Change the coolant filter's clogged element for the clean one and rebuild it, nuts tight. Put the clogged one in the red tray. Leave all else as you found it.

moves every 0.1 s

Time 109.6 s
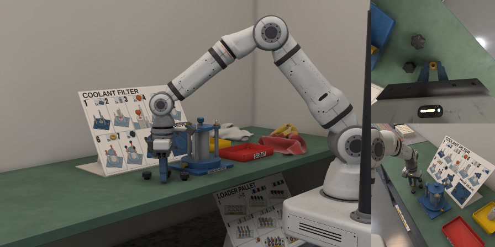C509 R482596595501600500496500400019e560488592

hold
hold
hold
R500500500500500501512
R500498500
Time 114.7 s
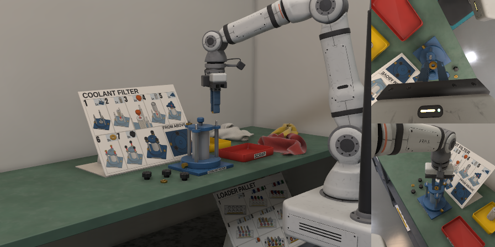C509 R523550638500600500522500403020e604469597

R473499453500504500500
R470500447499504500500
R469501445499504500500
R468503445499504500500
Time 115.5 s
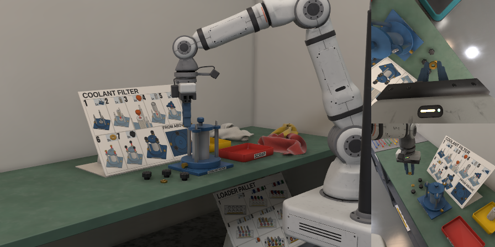C509 R499557597500600501511501401020e588473591

R483552470499504501500
R488558478499504500500
R492561486499504500500
R496559492500504500500
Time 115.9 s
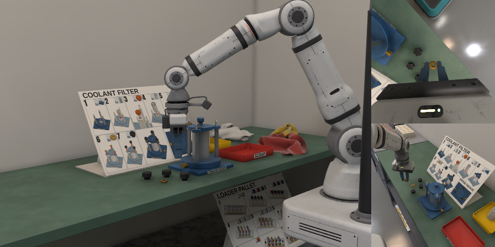C509 R493579587501600500506500400020e575478588

R498549497500503501500
R500536499500502501500
R500522500
R500514500
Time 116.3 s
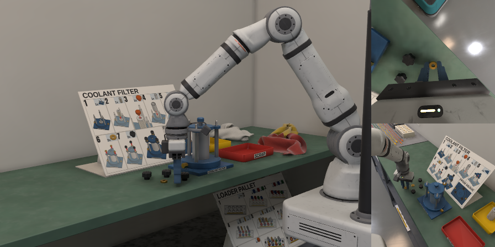C509 R493596586500600500503500400020e568482588

R500506500
hold
hold
R500500500500500500512
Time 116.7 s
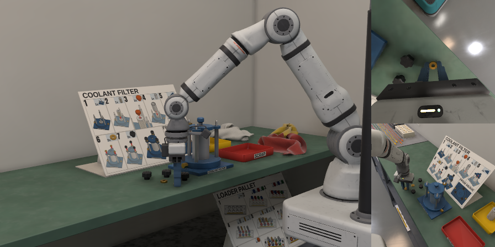C509 R492597586500600500503500400020e567483588

hold
hold
hold
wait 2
R500496500500501500500
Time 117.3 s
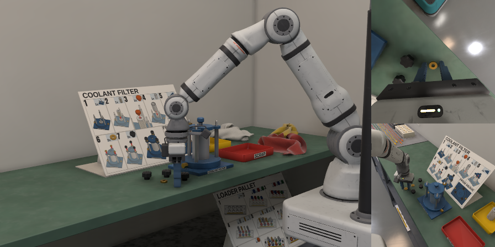C509 R492597586500600500503500400032e567483588

R500488500500502500500
R500474501500505500500
R500459502500509500500
R501448505500512500500
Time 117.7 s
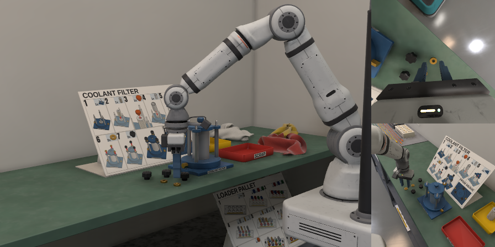C509 R492588586500600500495500400032e572480588

R501442510500515499500
R502441517500516499500
R503444526500516500500
R505450535500516500500
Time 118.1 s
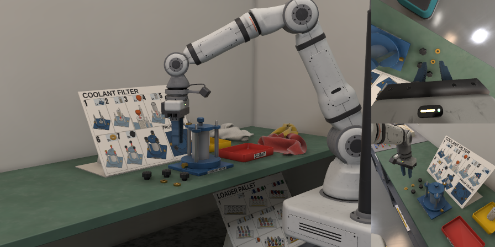C509 R494564593500600500474500403032e582475590

R506459545500516500500
R507472553500516499500
R508484559500516499500
R509493562500516500500
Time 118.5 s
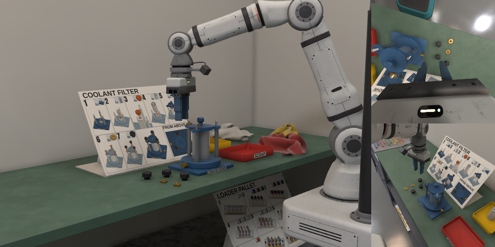C509 R497551614500600500453500412032e586474596

R509498563501516500500
R509500561501516500500
R508501559501515500500
R507503550501513500500
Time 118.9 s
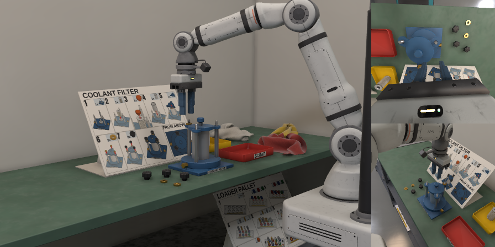C509 R501551639500600500434500425032e585475604

R505506535501509500500
R502506519500506500500
R501504507
hold
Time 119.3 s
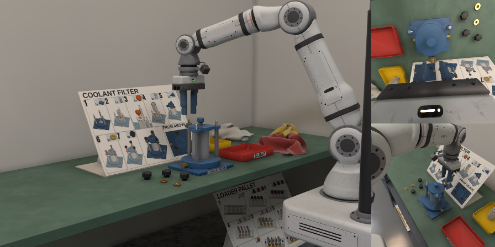C509 R502553649500600499427499432032e584476608

hold
hold
hold
R500510500
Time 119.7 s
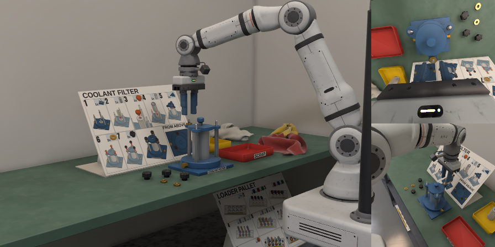C509 R502553648500600500427500431032e584476608

R500519500
R500521500
R500516500
R501509500501500500500
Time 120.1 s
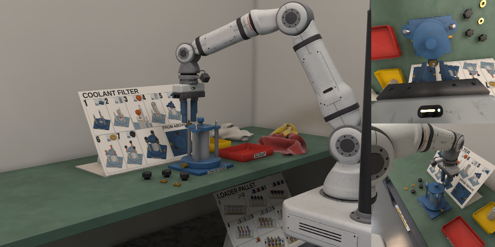C509 R502560649500600500427500431032e582477608

R501504500
R500501500
hold
R500500500500500500484
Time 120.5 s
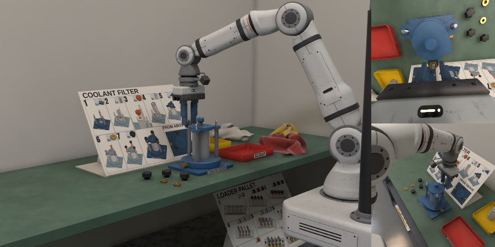C509 R502561649500600501427500431032e582477608

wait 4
R500500500500500500494
hold
hold
R500492500
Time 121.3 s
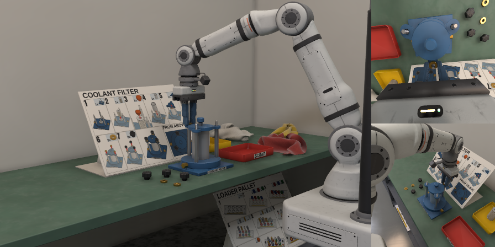C509 R502561649500600501427500431021e582477608

R500484500
R500477500
R499477500
R498480496499499500500
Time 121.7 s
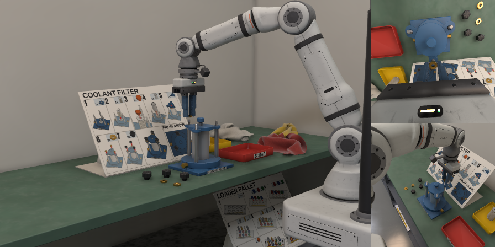C509 R502554649500600501427500431021e584476608

R495485490499497500500
R487492477500493500500
R479497463500490500500
R472500450500487500500
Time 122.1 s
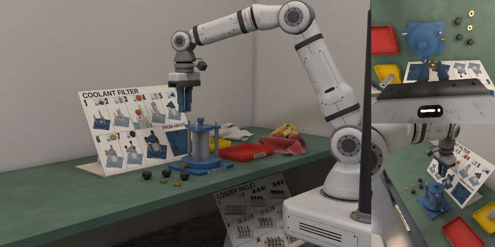C509 R497550640500600500433500425021e582476605

R470500445500485500500
R469500443500484500500
R469502443500485500500
R469509444499485500500
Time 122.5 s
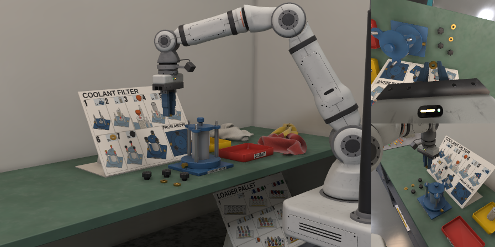C509 R485550617500600501451501413021e575479598

R470518446499485500500
R473531452499485501500
R477541459500485501500
R484551468500485500500
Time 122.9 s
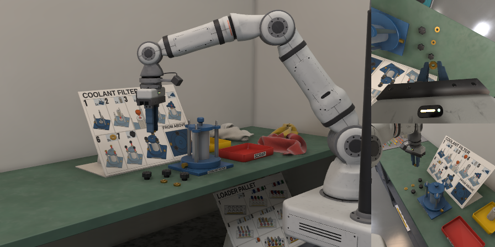C509 R473561598500600501470501405021e564485592

R488558476499484500500
R492562485499485501500
R495560491500486501500
R498549496500488501500
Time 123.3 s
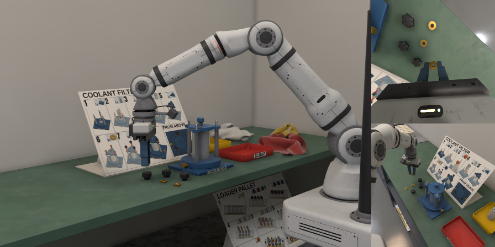C509 R469585590500600500491500400021e555492589

R500537498500491500500
R501523500
R500514500
R500507500
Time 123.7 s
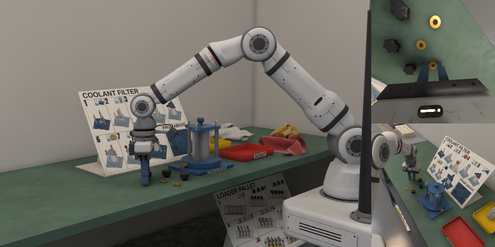C509 R469597589500600500499500400021e551496589

hold
hold
R500500500
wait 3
R500500500500500500511
hold
hold
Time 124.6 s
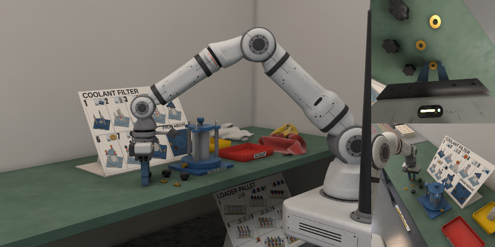C509 R469597590500600500499500400022e551496589

hold
hold
hold
R500496500
R500489500500501500500
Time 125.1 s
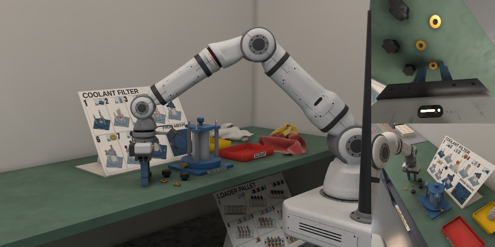C509 R469597590500600500499500400032e551496589

R501476501500504500500
R502459502500508500500
R504445505500512500500
R507438509500514500500
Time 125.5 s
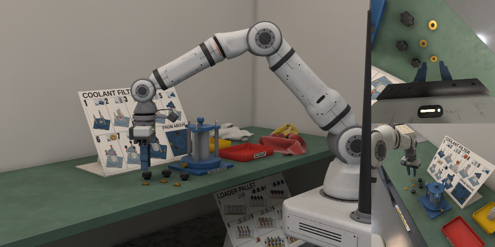C509 R470582590500600500489500401032e557491590

R512437514500515500500
R517439520500516500500
R523444527500516500503
R529453535500515500500
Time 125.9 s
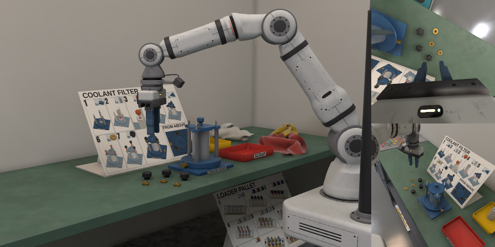C509 R476557598499600500468500405032e568482592

R535462541500515499500
R539472545500515499500
R542482548500515499500
R544491550500515500500
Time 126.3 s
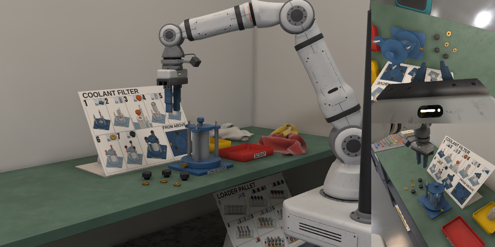C509 R492545616500600500448500414035e582475597

R544498550500516500500
R542506549501515499500
R535514542501513499500
R523519527501510499500
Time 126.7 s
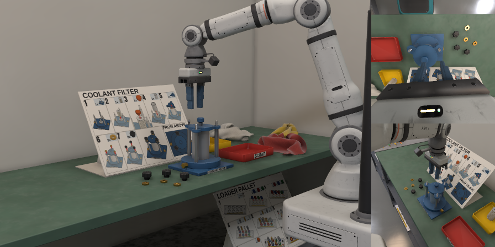C509 R509547635500600500432500427035e594472600

R512518513500507500500
R504511504
hold
hold
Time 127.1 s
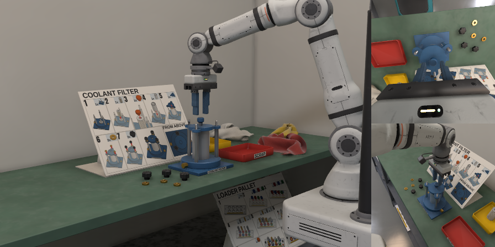C509 R512551638500600500427499431035e595471601

R500500500
R500503500
R500511500
R500517500
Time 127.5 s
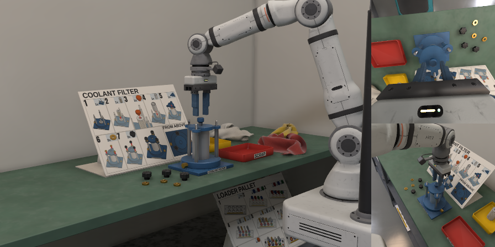C509 R512553638500600500427500431035e594472601

R500517500
R500512500
R500505500501500500500
hold
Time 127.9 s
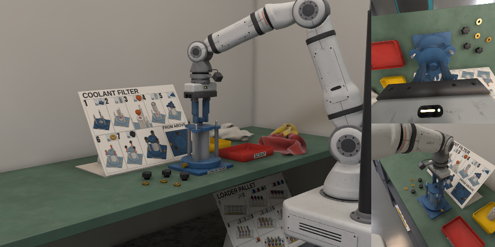C509 R512558639500600500427500431035e593472602

hold
R500500500500500500477
R500500500
hold
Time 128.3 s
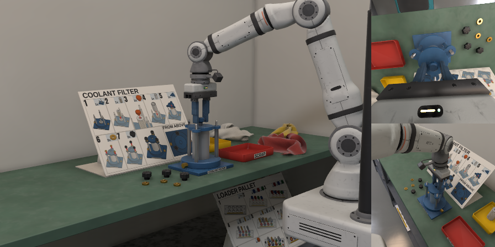C509 R512558639500600501427500431030e593472602

hold
hold
hold
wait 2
R500491500
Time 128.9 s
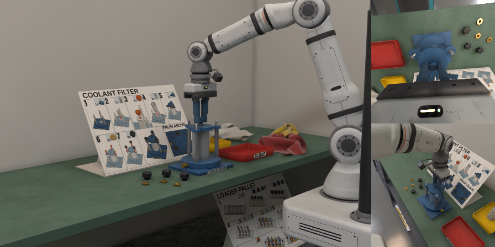C509 R512558639500600501427500431023e593472602

R500482500
R500475500
R500473499
R499475499
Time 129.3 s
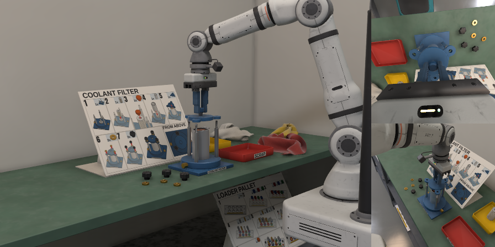C509 R512549638500600501427500431023e595471601

R496479496
R488486485
R479493473
R469497460
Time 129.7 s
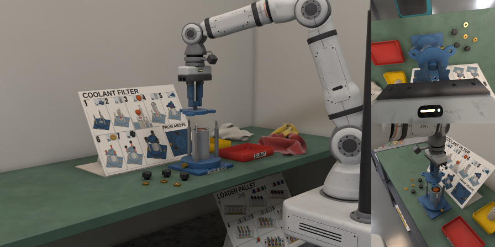C509 R506544631500600501427501431023e593472600

R463499453
R461500449499500500500
R460500448
R460500448
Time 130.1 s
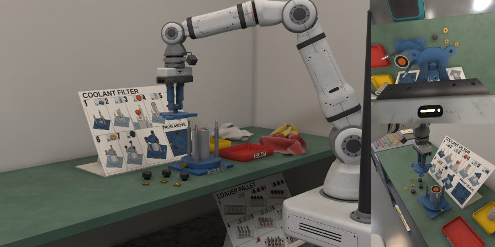C509 R490544611500600500427501431023e582475596

R460500448
R460503448
R460506449
R461513450
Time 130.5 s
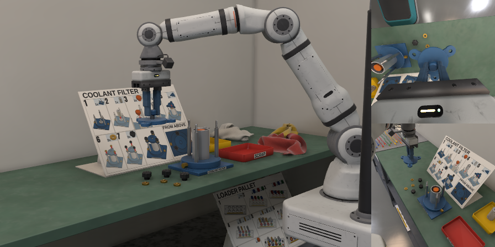C509 R473546590500600500427500431023e568482590

R463520452
R466530456
R469539461500500500500
R475548468
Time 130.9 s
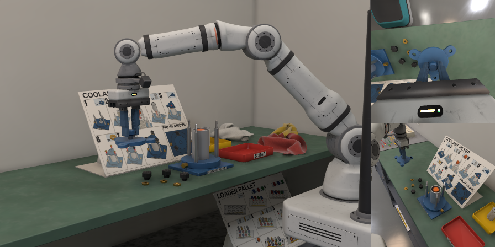C509 R459559572500600501427501432023e553494583

R481555475
R487559484
R492558490
R496549496
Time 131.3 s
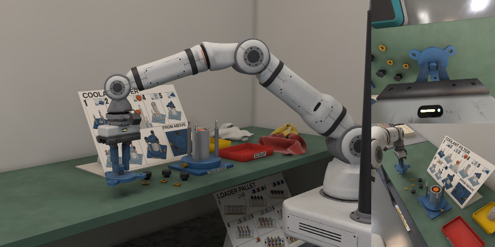C509 R454583565500600500427501431023e544504578

R499536499
R500523500
R501513500
R501506501
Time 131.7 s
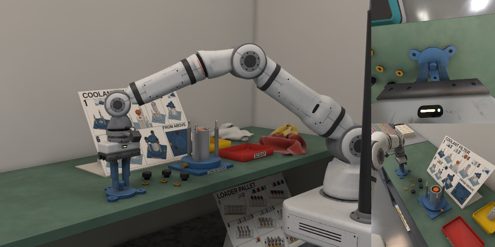C509 R454592565500600500427500431023e542507578

hold
hold
R500499500
hold
hold
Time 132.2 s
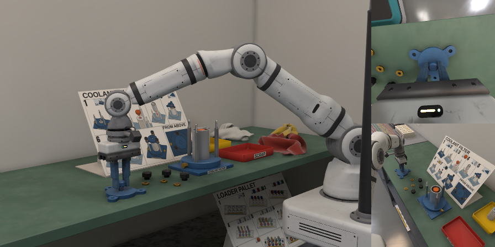C509 R454592565500600500427500431023e542507578

hold
R500500500500500500512
hold
hold
hold
